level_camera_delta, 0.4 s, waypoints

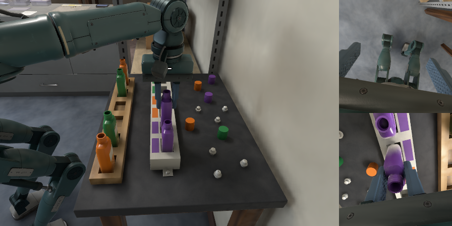R 0 297 435, 0 100 1, -100 0 -6, 28. L -483 101 987, 0 100 0, 73 0 -69, 110. Base. Camera 420, 2 60 80, 100 -3 0

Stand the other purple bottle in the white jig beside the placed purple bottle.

R499529501500500500494 B500500500
